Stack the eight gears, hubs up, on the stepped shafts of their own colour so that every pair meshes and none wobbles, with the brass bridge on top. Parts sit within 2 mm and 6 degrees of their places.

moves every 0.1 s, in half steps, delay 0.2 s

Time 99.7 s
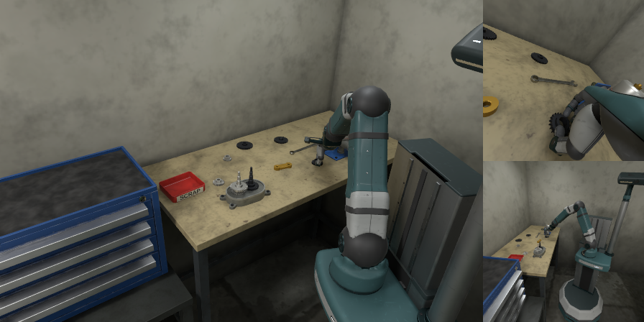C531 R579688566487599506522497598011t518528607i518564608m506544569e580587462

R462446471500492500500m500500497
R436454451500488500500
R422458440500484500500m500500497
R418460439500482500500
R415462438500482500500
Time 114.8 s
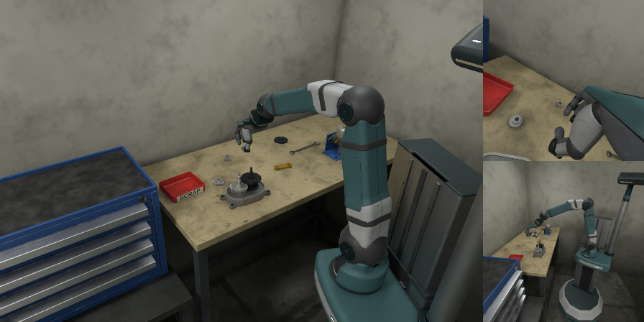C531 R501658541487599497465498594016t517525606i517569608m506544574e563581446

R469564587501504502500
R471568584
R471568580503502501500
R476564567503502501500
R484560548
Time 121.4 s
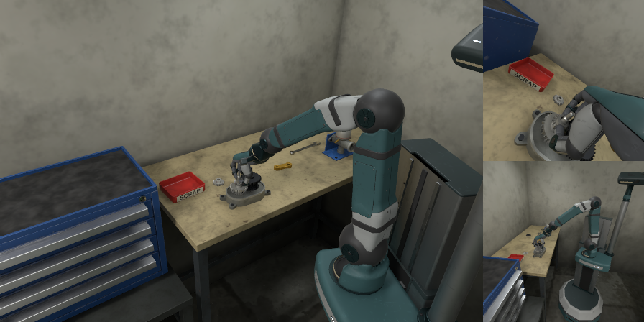C531 R501674507486599496451497587010t519529607i518563608m506545563e573577428

Rt500499500i500501500
Rt500496500i500503500
Rt500495501i500505500
Rt500496500
Rt499499500m500499505
Rt499501499m500498507
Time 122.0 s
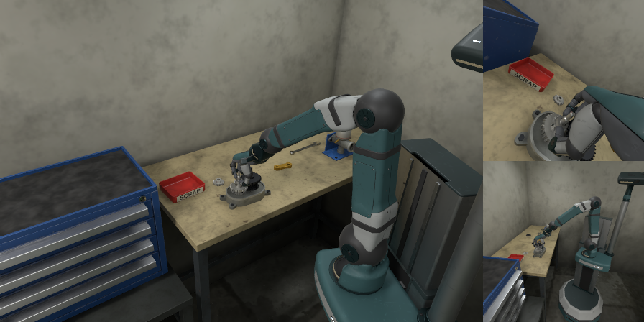C531 R501674507486599496451497587016t518524608i518567608m506545563e573577428

R500498500t499501499m500498508
R500490500m500500506
R500476500m500501504
R500454500m500501503
R502438504i500499499
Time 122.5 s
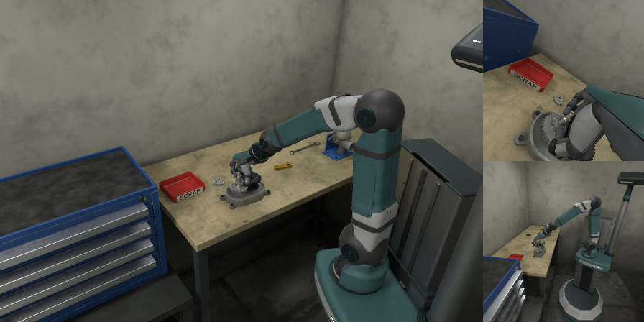C531 R501672507486599496451497587016t517525607i518568608m506543572e574577427

R509434522500504500500t500503499i500497499m499500500
R519442544500510500500t500501500i500499500m500500501
R530464572500516500500t500503499i500498499m500500499
R542488593500520500500t500501500i500501500m500500501
R547500606500522500500
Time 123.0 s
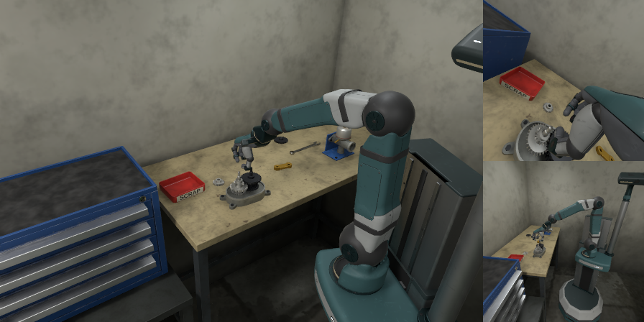C531 R504657515486599497457497590014t517526606i518567608m506544574e575576425

R550502607500522500500
R550506607500520500500t500499500
R550512607502518499500
R550520607502518499500
R551526604503516501500
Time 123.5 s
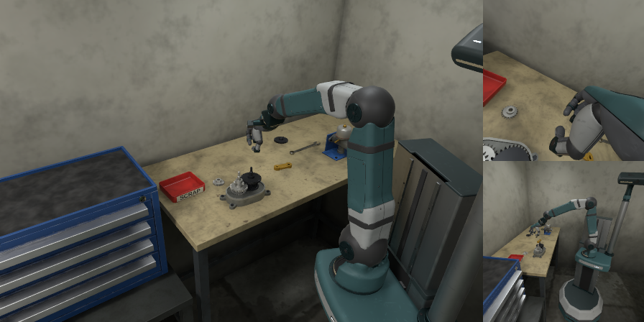C531 R516658542486599499475498597014t517527606i518567607m506544575e569579440

R550530603503516501500
R548532603502514499500
R548532603502514499500
R548532603502514499500
R547532602502512499500
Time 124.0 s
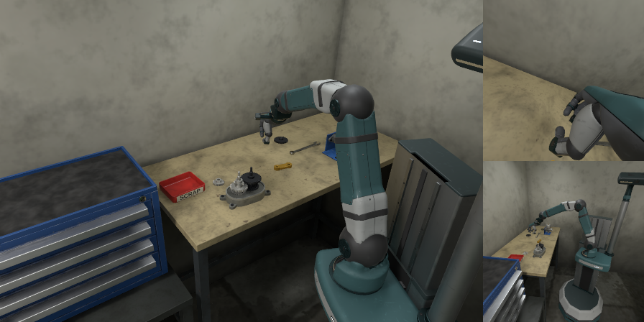C531 R526664566486599501487498599014t517526606i518567607m506544575e566587460

R547532602502512499500
R547534602503512501500
R547534602503512501500
R546532602502510499500
R544534599502508499500
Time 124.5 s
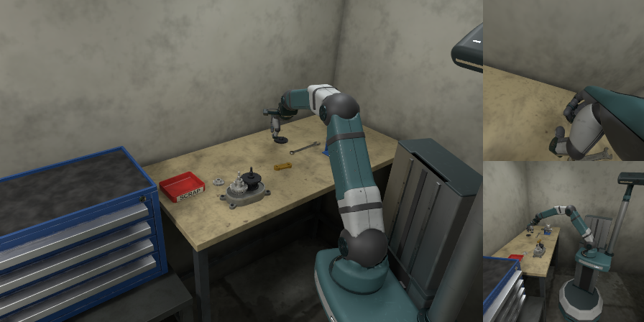C531 R538673593486599502498498600014t517526606i518567607m506544575e567602481

R537540582502508499500
R528544562
R516540537
R508530518503502501500
R503514507
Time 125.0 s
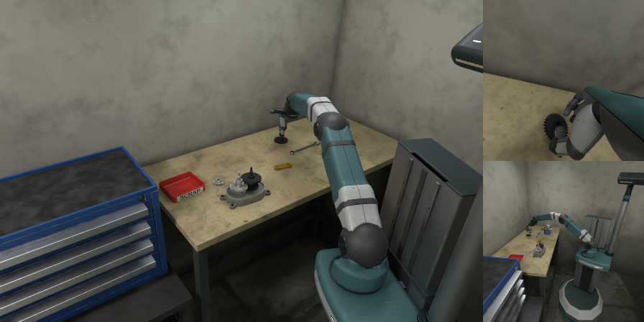C531 R547682613487599503504498600014t517526606i518567607m506544575e568622496

hold
hold
hold
R502508499
R500518500
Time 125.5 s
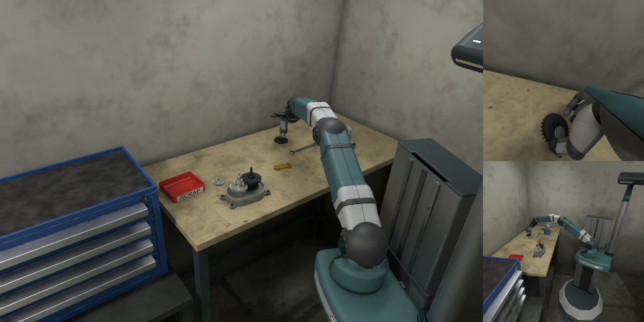C531 R548685615486599504505497600014t517526606i518567607m506544575e568623497

R500522500
R500520500
R500512500
R500506500
hold
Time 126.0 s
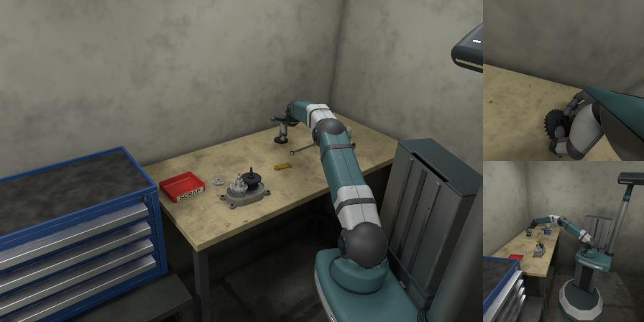C531 R548690615486599504505497600014t517526606i518567607m506544575e568624497

Rt500505500i500495500
hold
Ri500495500
Ri501495500
Rt500499499i500498499
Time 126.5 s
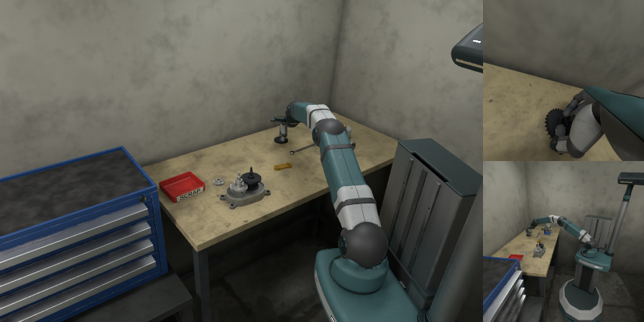C531 R548690615486599504505497600008t517530606i518563608m506544574e568624497

Rt501505497i501493496m500500497
Rt501511494i502488493
Rt502514494i503487493m500500497
Rt502515493i503486493m500500497
R500492500t501511495i502489495m500500497
R499480498t501506497i500492497m500500497
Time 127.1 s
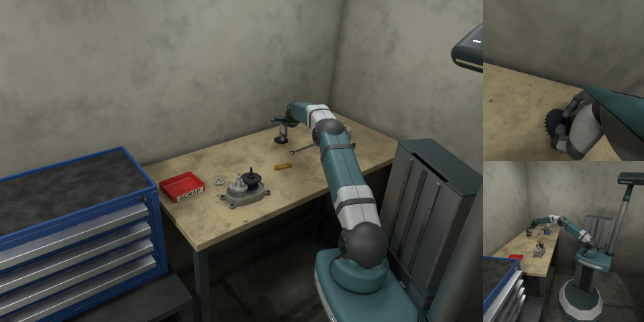C531 R548690615486599504505497600006t517531606i520562607m506544571e568624497

R498460494i499493497m500500497
R496446484500498500500m500500497
R486450456500496500500t501507496i501492496m500500497
R473460427500494500500m500500497
R465464406500492500500t501509495i502491495
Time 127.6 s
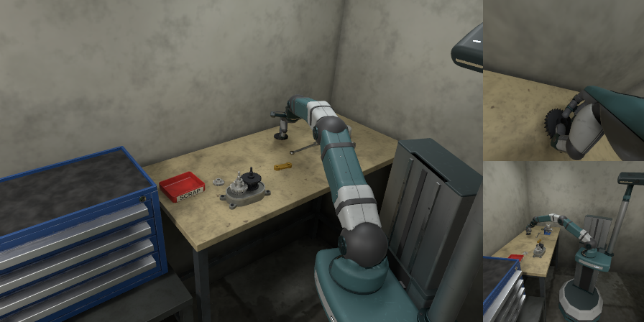C531 R547681611486599504504497600006t518531607i518562608m506544566e568617493

R465468402498492501500t501510495i502489495m500501498
R465470402498492501500t501512494i502488494
R462470401498490501500t501513493i502487493
R462470401497490499500t502515492i503485492
R463470403497490499500
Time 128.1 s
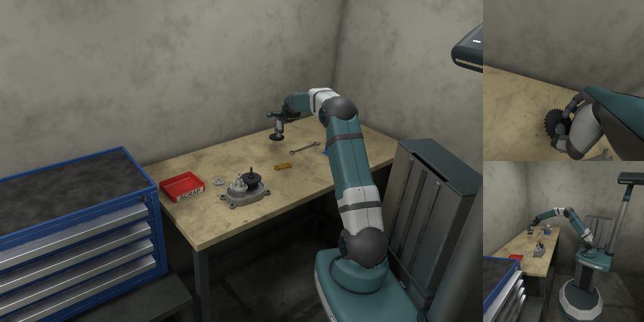C531 R539673589486599504498496600007t518531607i518561608m506545563e567595473

R463470403498490501500
R460470402500488500500i501486491
R460470402500488500500
R461470403497488499500
R460468402497486499500
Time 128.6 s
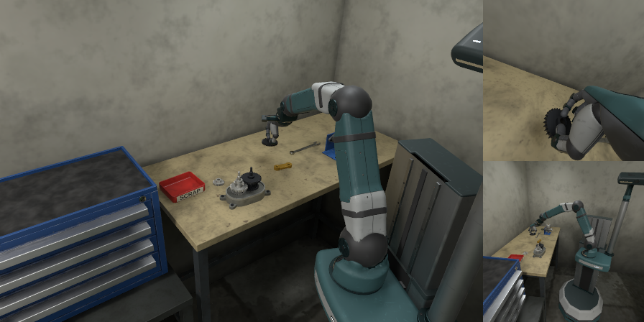C531 R530666563486599502488496599006t517531607i523561608m506545563e568583453

R460470402498486501500
R460476400498486501500
R460480400498484501500
R460488400497482499500
R460494402497482499500t504515491i497485490
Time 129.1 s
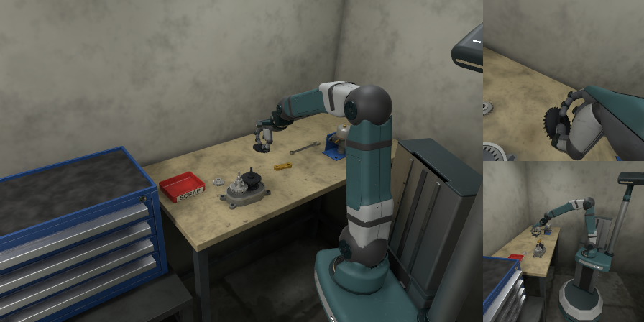C531 R520659535486599500474496597006t517532607i525560608m506545563e573577433

R463498413498484501500
R468500429500486500500
R479508455500490500500t503515491i503486492
R486514478
R492508492498498501500
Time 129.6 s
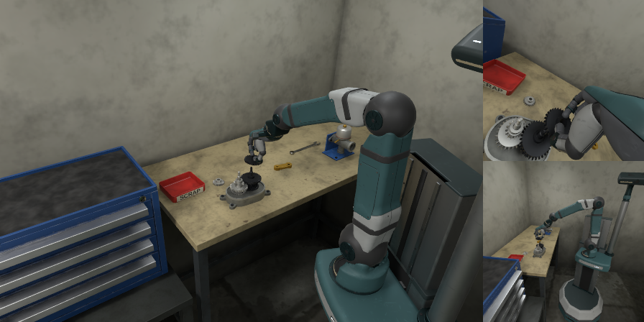C531 R513659516486599498462496593006t520531607i518561608m506545563e578576422

hold
hold
hold
R500506500
R503512501
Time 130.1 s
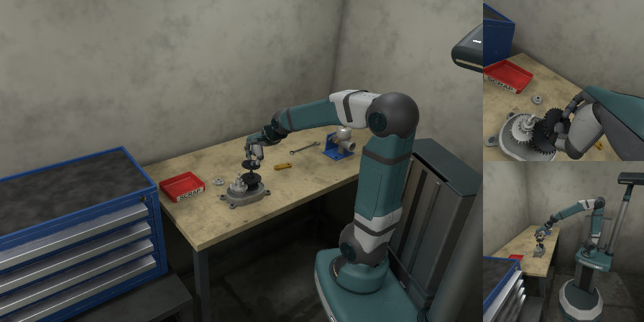C531 R512660514486599498461497592007t520531607i518561608m506545563e578576422

R503518501
R502522499t500515491
R500524500500500500500
R500524500
R500520500
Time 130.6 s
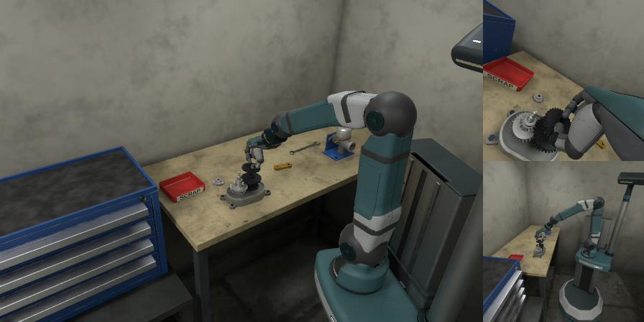C531 R512665514486599498461497592007t520531607i518561608m506545563e577576424

R502516499
R500508500
hold
hold
hold
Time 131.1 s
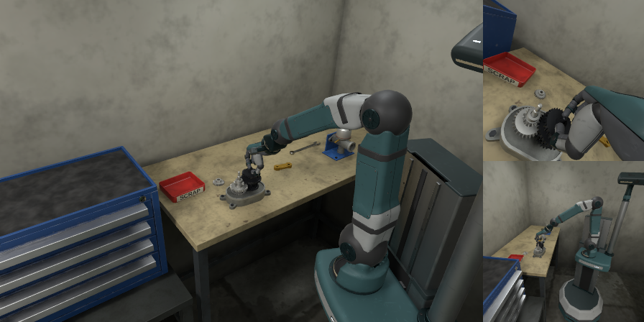C531 R512669514486599498461497592006t519531607i518561608m506545563e576576425

Rt500508496i501492496
Rt501500500i500499500
Rt500498500i500502500
Rt500496500i500505500
Rt499494501i499507500m500499503
Rt498497500m500500506
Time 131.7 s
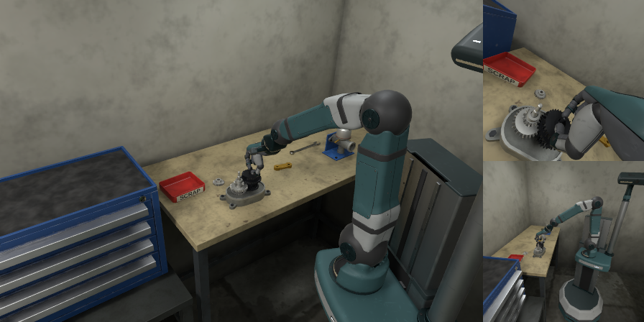C531 R512669514486599498461497592008t519530607i518562608m506545563e576576425

Ri500502499m500498507
Ri500500499m500500506
R500496500m500500505
R500488500t500500499
R498472501m500500502
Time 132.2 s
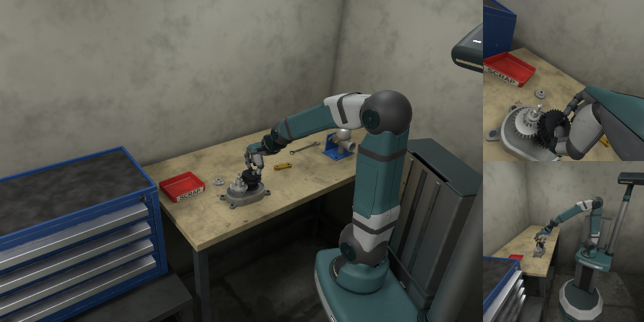C531 R512669514486599498461497592014t517526607i517567608m506543572e576576425

R496452502m500500501
R481448510500498500500m500500501
R456458525500494500500
R431474538500492500500
R416490547500490500500
